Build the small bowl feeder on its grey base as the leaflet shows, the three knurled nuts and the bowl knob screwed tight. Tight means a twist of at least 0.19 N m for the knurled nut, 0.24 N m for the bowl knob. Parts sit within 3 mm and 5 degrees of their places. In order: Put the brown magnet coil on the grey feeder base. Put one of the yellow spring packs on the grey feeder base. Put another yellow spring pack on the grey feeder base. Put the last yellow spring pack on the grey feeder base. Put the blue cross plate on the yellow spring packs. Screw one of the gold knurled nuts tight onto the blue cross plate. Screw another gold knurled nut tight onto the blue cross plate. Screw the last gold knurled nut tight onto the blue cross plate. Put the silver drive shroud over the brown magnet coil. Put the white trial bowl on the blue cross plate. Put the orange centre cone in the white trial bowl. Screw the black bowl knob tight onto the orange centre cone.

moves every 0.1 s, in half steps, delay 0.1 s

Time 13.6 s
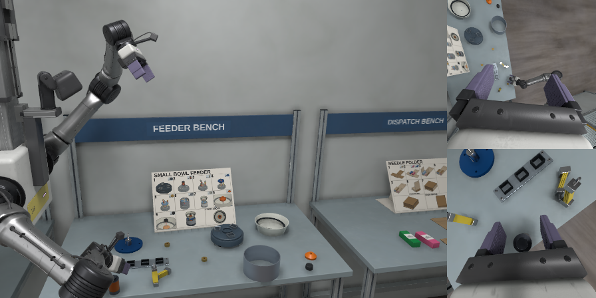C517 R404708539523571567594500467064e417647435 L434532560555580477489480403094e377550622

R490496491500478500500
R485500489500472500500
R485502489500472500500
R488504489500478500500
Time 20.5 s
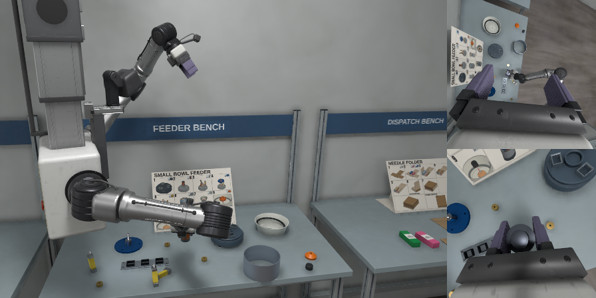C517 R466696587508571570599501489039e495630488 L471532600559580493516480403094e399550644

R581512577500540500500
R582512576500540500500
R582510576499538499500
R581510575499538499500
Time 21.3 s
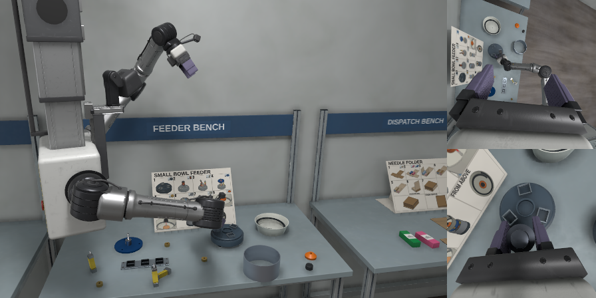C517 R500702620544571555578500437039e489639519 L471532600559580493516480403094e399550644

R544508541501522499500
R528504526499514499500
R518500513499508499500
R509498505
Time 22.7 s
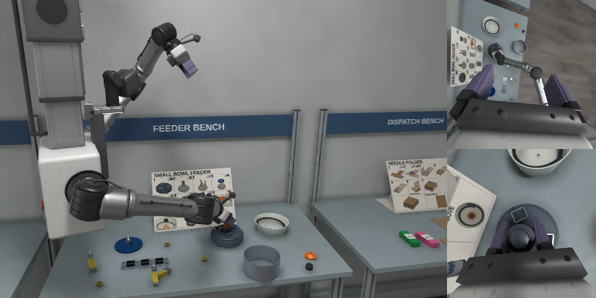C517 R512707630554571546565500424039e482643533 L471532600559580493516480403094e399550644

R500516500
R500510500
R500506500
hold
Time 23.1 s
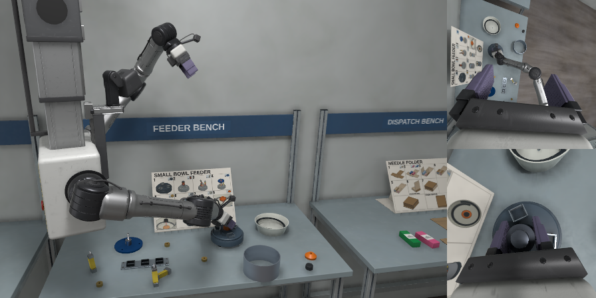C517 R512711630554571546565500424039e480646534 L471532600559580493516480403094e399550644

hold
R503502500500500500515
R503500500500500500512
hold
hold
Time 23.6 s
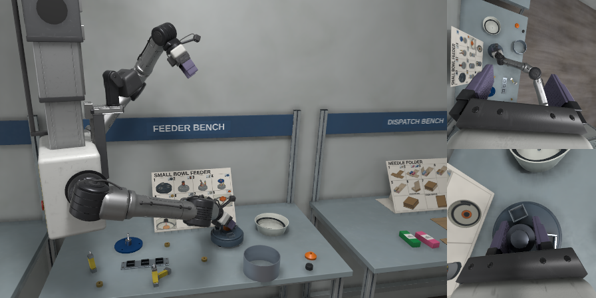C517 R512711630553571546565500424039e480646534 L471532600559580493516480403094e399550644

hold
R497500500
hold
R500500500
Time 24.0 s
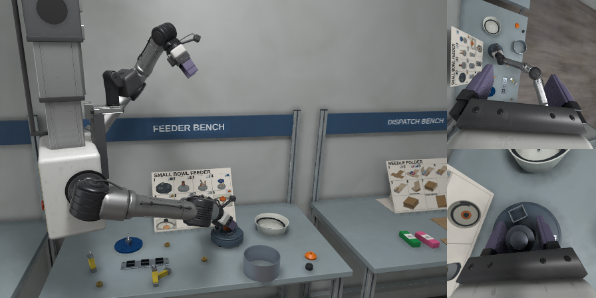C517 R512711630554571546565500424051e480646534 L471532600559580493516480403094e399550644

hold
hold
R500492500
R500482500
R500462500
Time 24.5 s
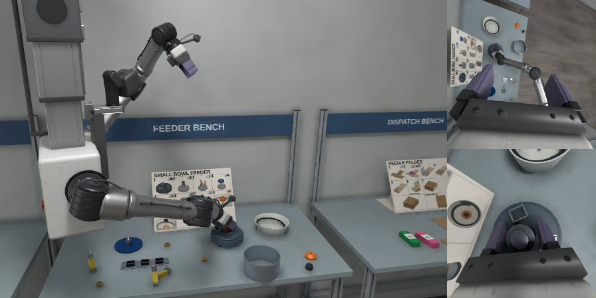C517 R512711630553571546565500424051e480646534 L471532600559580493516480403094e399550644

R500442500
R501428501
R501424501
R500440500
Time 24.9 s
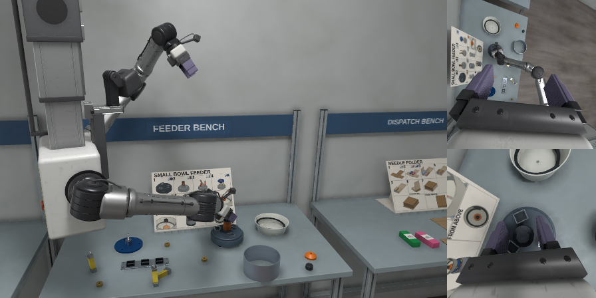C517 R512699630554571546565500424051e484639532 L471532600559580493516480403094e399550644

R500462500
R500482500
hold
hold
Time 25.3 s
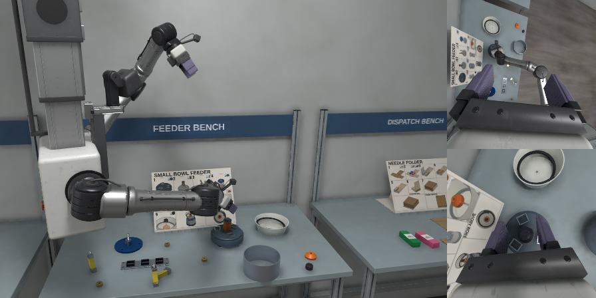C517 R512690630554571546565500424051e486633530 L471532600559580493516480403094e399550644

hold
B497501498
B488503492
B476506485
B464510477
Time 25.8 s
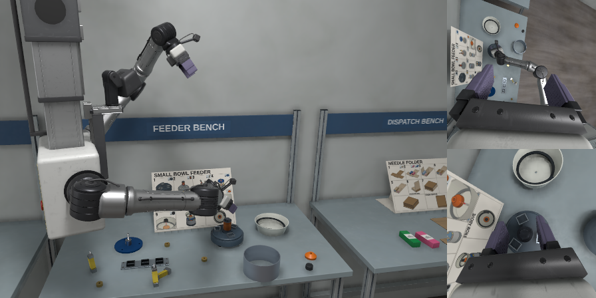C517 R511689629554570546565500424051e484633529 L470532599559580493515480403094e398550643

B453512470
B445512465
B440511462
B438510461
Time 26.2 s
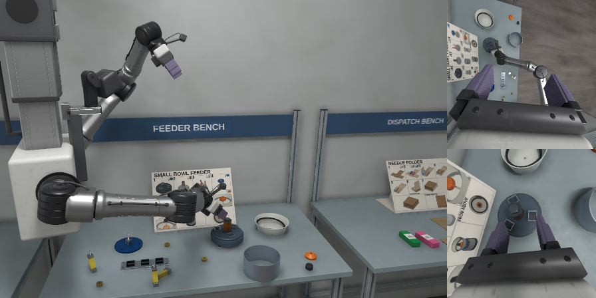C517 R499690612558571541558500419051e463633516 L455532586558580488507480402094e388550637

B439509462
B442507464
B449504467
B458502473
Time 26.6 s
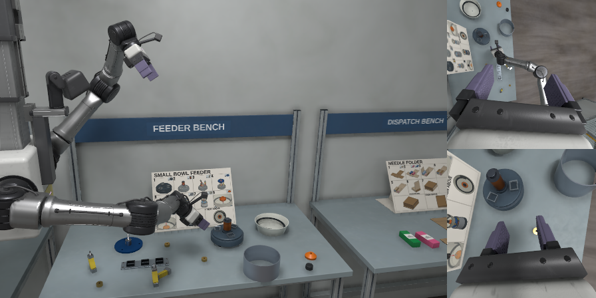C517 R480690589562571534548500412051e434633497 L434532569556580481496480402094e373550627

B469501481
B481500488
hold
hold
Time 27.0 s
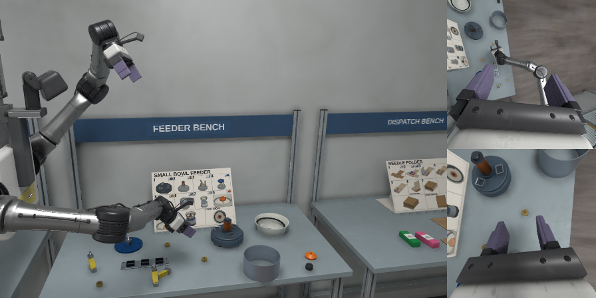C517 R468690576564571530543500410051e417633487 L421532559555580478490480403094e365550620

hold
hold
hold
hold
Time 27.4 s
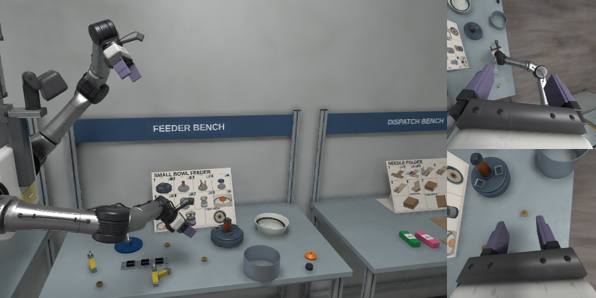C517 R469690576564571530542500409051e417633488 L422532559555580478490480403094e365550620

hold
R491504492
R479508481500502500493
R465516465
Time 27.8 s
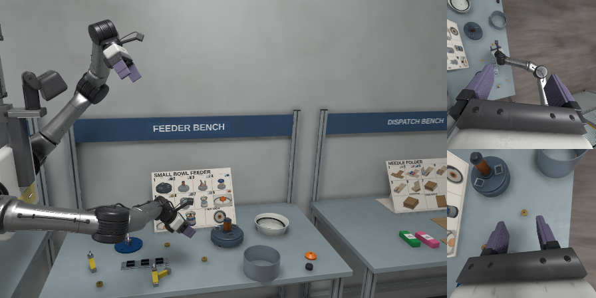C517 R469690576564571530542500409051e417633487 L422532559555580478490480403094e365550620

R451522452500502500500
R437530439500504500500
R428534431
R426534429499504501500
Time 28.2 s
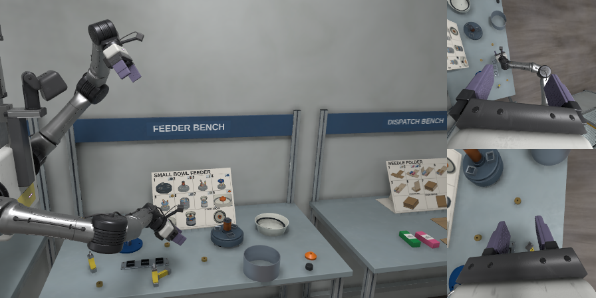C517 R458694566565570529540500409044e418636476 L422532558555580477490480403094e365550620

R431532433499504501500
R443528444500504500500
R456522456
R471516473500502500500
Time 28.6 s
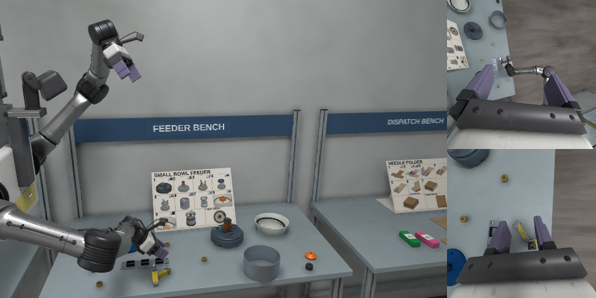C517 R444701552566570527538500408044e416641462 L422532558555580477490480403094e365550620

R484508485
R494504495
hold
hold
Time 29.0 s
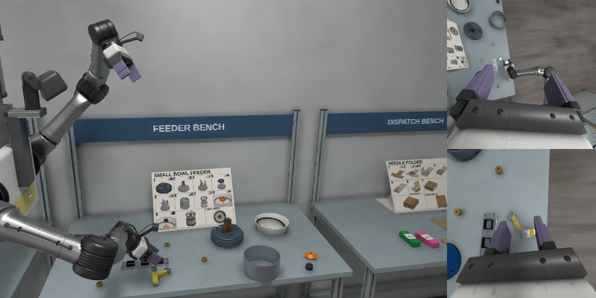C517 R439703548566570527537500407044e415643459 L422532558555580477490480403094e365550620

hold
R500512500
R501526499
R500540500
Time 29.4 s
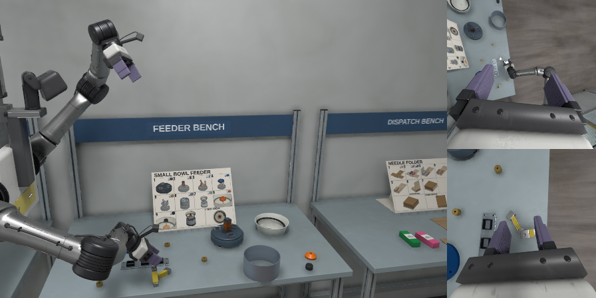C517 R439705547566570526537500407044e415643459 L422532558555580477490480403094e365550620

R500546500
R500540500
R500526500500500500460
R500514500500500500460
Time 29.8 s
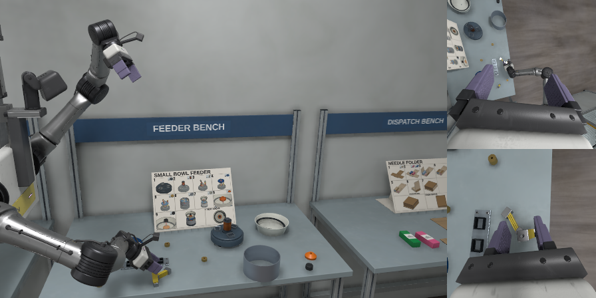C517 R439713547566570526537500407044e414648460 L422532558555580478490480403094e365550620

R501506499500500500460
hold
hold
R500498500500500500462
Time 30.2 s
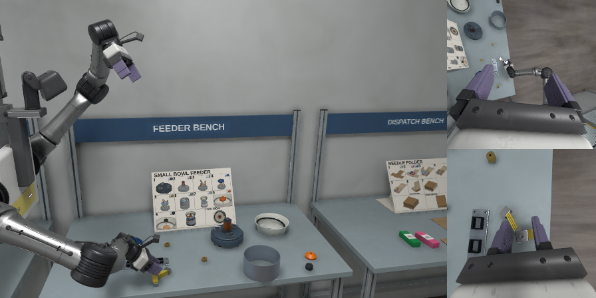C517 R440715547566571526537500407033e413650460 L422532558555580477490480403094e365550620

hold
R500500500
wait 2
R500490500
R500476500
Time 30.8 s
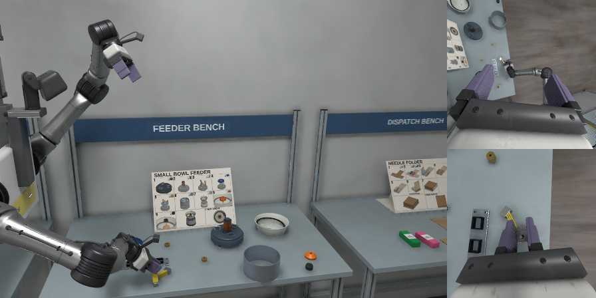C517 R439715547566571526537500407019e413649460 L422532558555580477490480403094e365550620

R501452501
R501436501
R501440501
R500458500
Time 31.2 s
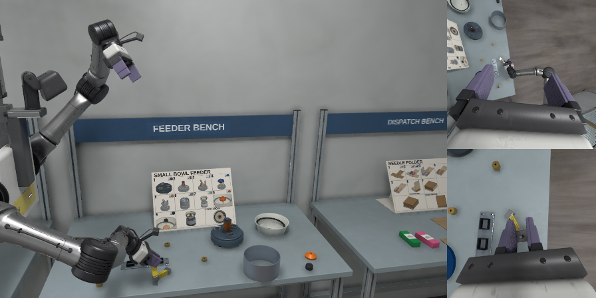C517 R440705547566571526537500407019e415644459 L422532558555580477490480403094e365550620

R500476500
hold
hold
hold
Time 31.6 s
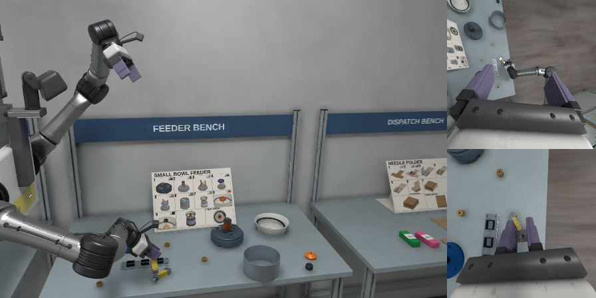C517 R440700547566571526537500407019e416641458 L422532558555580477490480403094e365550620

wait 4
B504500502
B513500508
R504498501 B525500516
B538500524
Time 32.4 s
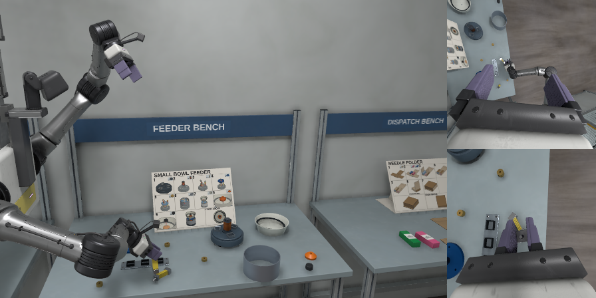C517 R441700549565571527538500408019e419641459 L423532560555580478491480403094e366550621

B549500530
B557498535
B561496539
B562495540
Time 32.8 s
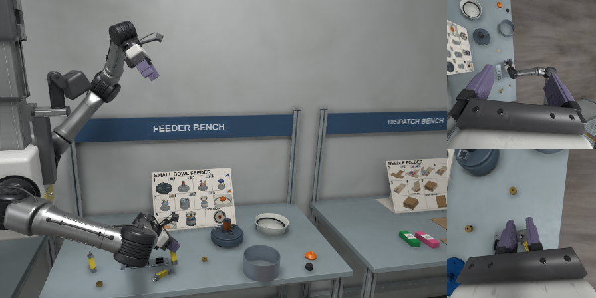C517 R459700564563571533546500411019e444641473 L440532573557580483499480402094e377550630

B561493539
B556492536
B549492531
B539492525
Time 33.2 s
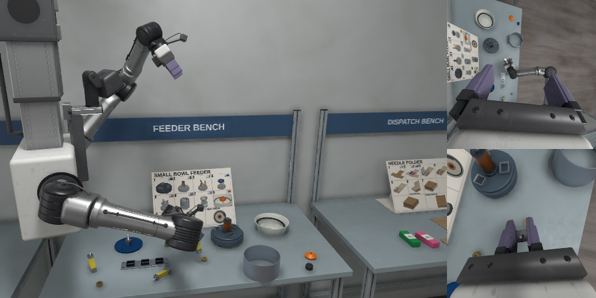C517 R481700584559570540556500417019e476641492 L461532591559580490510480403094e392550640

B527494518
B514497510
hold
hold
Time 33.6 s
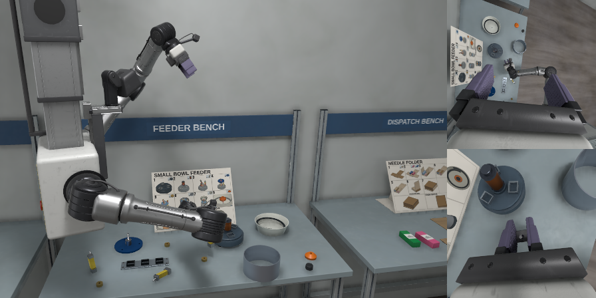C517 R491699594556570543561500421019e491641501 L470532600559580493516480403094e398550644

hold
hold
hold
hold
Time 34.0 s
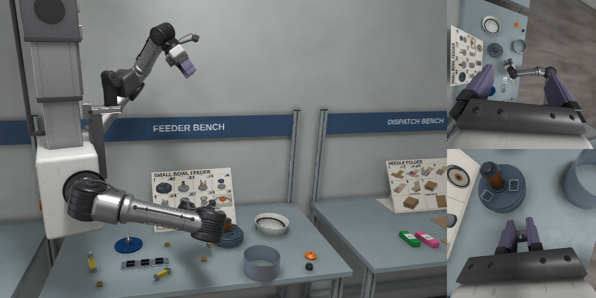C517 R490700594556571543561500421019e491641501 L470532600559580493516480403094e398550644

hold
R505492510500498500500
R512484522500496500500
R523472543500492500500
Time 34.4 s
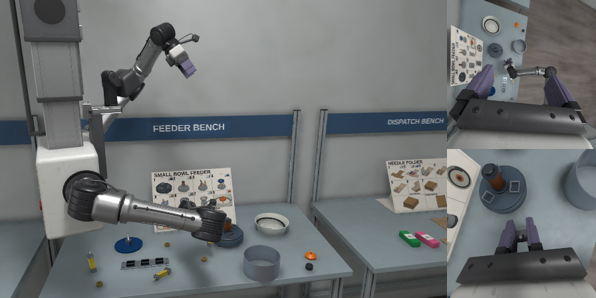C517 R491699595556571544562500421019e491640502 L470532599559580493516480403094e398550644

R531464558500488500500
R538452573500484500500
R544444585500482500500
R549444591500480500500
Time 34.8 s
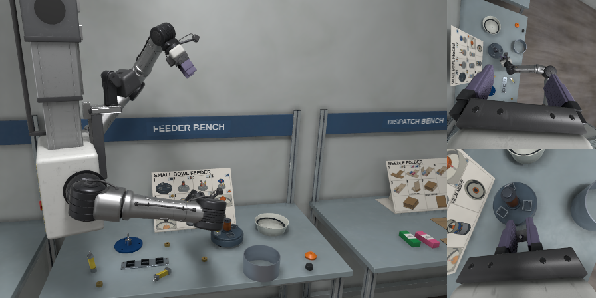C517 R498690609551571549569500428019e491635509 L470532600559580493516480403094e398550644

R548454593500480500500
R547474590501480499500
R546496586501482499500
R540524575500484500500
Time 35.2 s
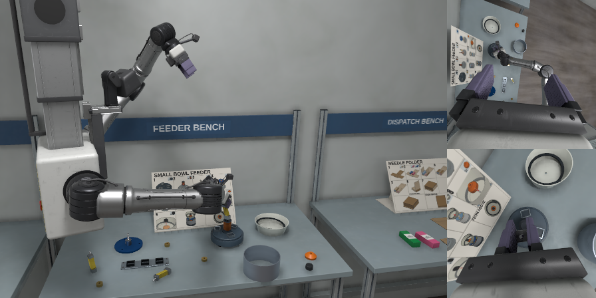C517 R509683629544571556579500438019e489627522 L470532600559580493516480403094e398550644

R531548561500486500500
R520560540500490500500
R512558522
R506544511500498500500
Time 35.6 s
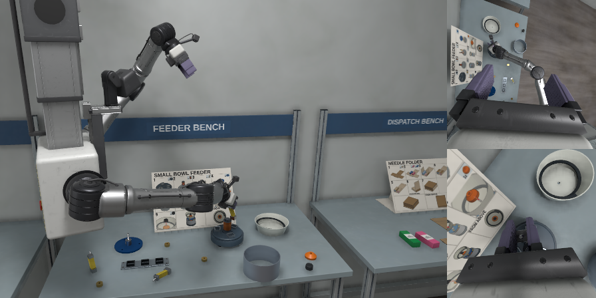C517 R515692640538571559584500446019e481633536 L470532600559580493516480403094e398550644

R503526506
R501512501
hold
hold
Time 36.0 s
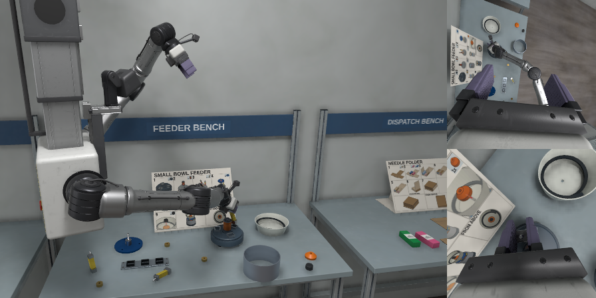C517 R515697642538571560584500446019e478637540 L470532600559580493516480403094e398550644

hold
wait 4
R500504500
R500508500
R499514499
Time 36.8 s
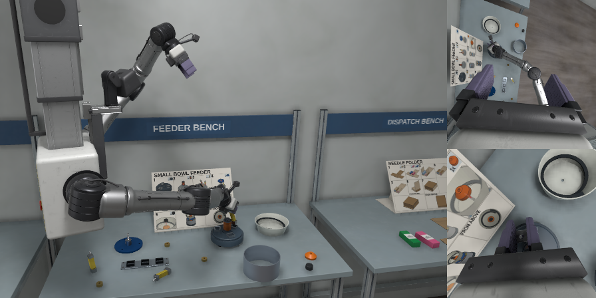C517 R515698642538571559584500446019e478638540 L470532600559580493516480403094e398550644

R501518499
R501518499
R500518500
R499516499500500500500
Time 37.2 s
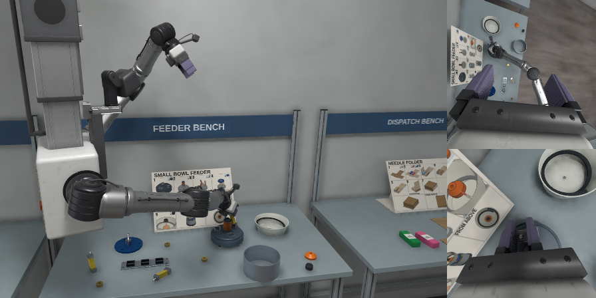C517 R515702641538571560584500446019e477640540 L470532600559580493516480403094e398550644

R500510500
hold
hold
R499502499500500500514
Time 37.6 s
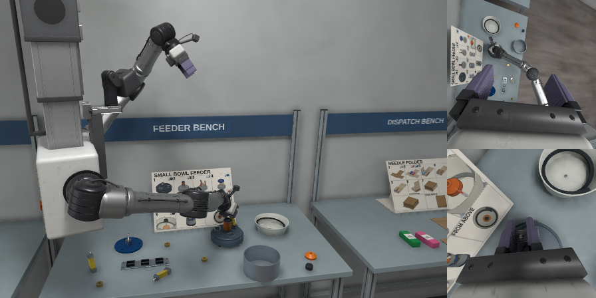C517 R515703641538571560584500446019e476641541 L470532600559580493516480403094e398550644

R499500499500500500510
hold
R500500500
hold
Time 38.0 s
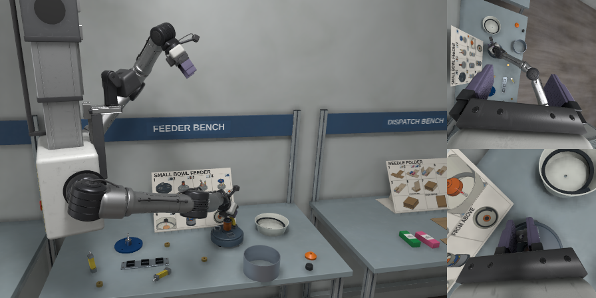C517 R515703641538571560584500446025e476641540 L470532600559580493516480403094e398550644

hold
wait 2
R500488500
R500470500
R500442500
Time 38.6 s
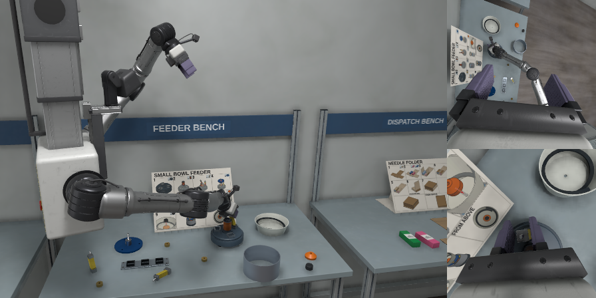C517 R515702641538571560584500446029e476641540 L470532600559580493516480403094e398550644

R501424499
R500428500e519450488
R500448500
R500472500
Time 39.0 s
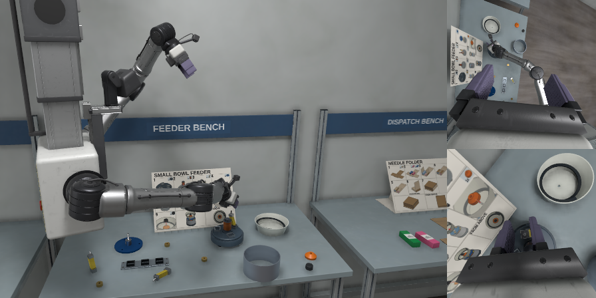C517 R515688641538571560584500446029e481632537 L470532600559580493516480403094e398550644

R500490500
hold
hold
hold
B498500499
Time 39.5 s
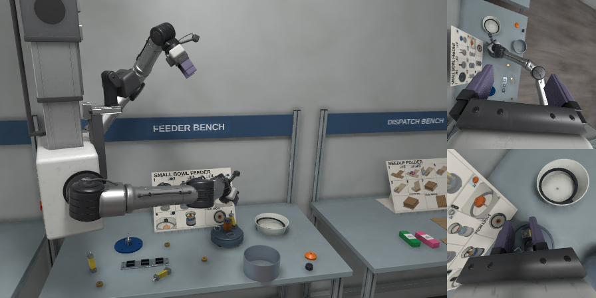C517 R515685641538571560584500446029e482629537 L470532600559580493516480403094e398550644

B491502492
B479506480
B465509467
B453511457
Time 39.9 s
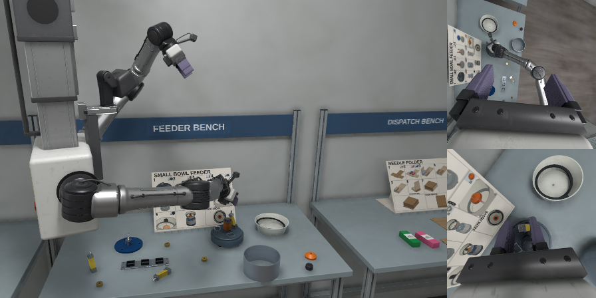C517 R514684635540571558582500443029e477629533 L466532594559580491512480403094e397550642

B445511451
B444509450
B449507454
B458504462
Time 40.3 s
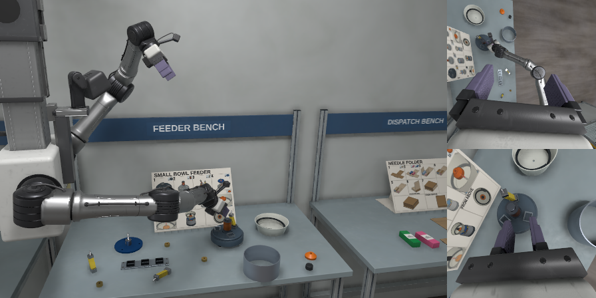C517 R502685606548571552573500432029e453629513 L450532574557580482498480402094e389550632

B471501474
B487500488
hold
hold
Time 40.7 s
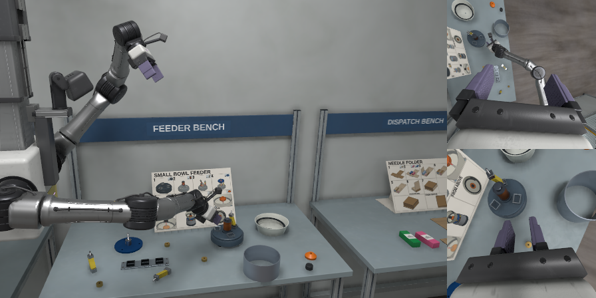C517 R496685593551571548568500427029e438629501 L441532564555580479492480402094e383550625

hold
hold
hold
hold
